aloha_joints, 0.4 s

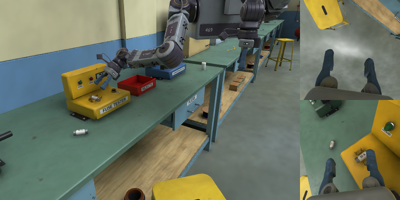R joints 56 14 -49 118 19 78 -71, 85 -605 1019, 31 -70 -64, -91 -41 0, 72. L joints 119 -7 73 96 64 -27 76, 310 -47 1144, -1 -3 -100, -88 48 0, 72. Torso joints 653. Base. Camera 1015 -503 1342, -90 13 -41, 15 99 -2
[2.085, -0.122, 1.275, 1.668, 1.121, -0.480, 1.332, 1.00, 0.981, 0.248, -0.860, 2.064, 0.331, 1.361, -1.242, 1.00, 0.653, 0.000, 0.000, 0.000]

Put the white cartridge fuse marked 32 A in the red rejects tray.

[2.085, -0.122, 1.275, 1.667, 1.122, -0.480, 1.332, 1.00, 0.796, 0.521, -0.687, 1.713, 0.443, 1.578, -1.460, 1.00, 0.653, 0.000, 0.000, 0.000]
